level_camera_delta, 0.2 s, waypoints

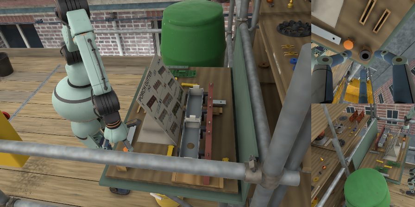R -217 752 607, 1 100 1, -19 1 -98, 62, tips 0 -39 147, 33 19 146, -34 19 146. Base. Camera 879, -7 65 76, 99 11 0

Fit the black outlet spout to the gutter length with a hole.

R492523503500500501499i500500500m500500500 B500500500
